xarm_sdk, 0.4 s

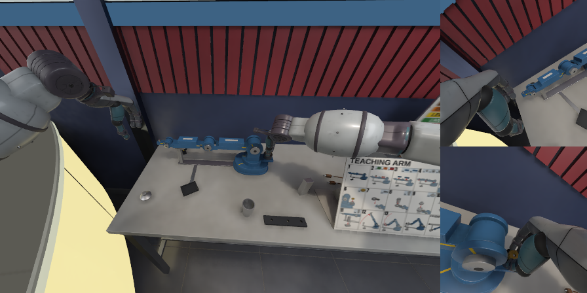R 800 -224 966, 3 2 -100, 94 -33 2, 21, tips 20 37 153, 29 78 154, 6 78 154. L 659 380 1174, 0 -1 -100, -100 0 0, 59, tips 22 -18 153, 30 -97 155, 6 -97 155. Base. Head 3 39. Camera 186 5 1483, 78 4 -63, 5 -100 0
right.set_servo_cartesian([799.6, -224.4, 965.6, 178.9, -1.3, 71.0])
right.set_gripper_position(149)
right.move_thumb(20.4, 36.7, 153.1)
right.move_index(29.5, 78.3, 154.0)
right.move_middle(5.8, 77.7, 154.1)
left.set_servo_cartesian([658.8, 379.6, 1174.3, -179.8, -0.3, -89.9])
left.set_gripper_position(418)
left.move_thumb(21.9, -18.1, 153.4)
left.move_index(29.5, -96.9, 154.9)
left.move_middle(5.7, -97.3, 154.5)
base.move(0.0, 0.0, 0.0)
head.move(3.0, 39.0)

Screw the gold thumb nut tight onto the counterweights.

right.set_servo_cartesian([799.9, -224.1, 965.4, 178.7, -0.9, 67.0])
right.set_gripper_position(43)
right.move_thumb(22.7, 45.6, 151.1)
right.move_index(29.5, 73.3, 153.0)
right.move_middle(5.8, 75.7, 153.1)
left.set_servo_cartesian([658.7, 379.6, 1173.5, -179.8, -0.3, -89.9])
left.move_thumb(21.9, -17.6, 153.4)
left.move_middle(5.8, -96.5, 154.5)
base.move(0.1, -0.1, 0.0)
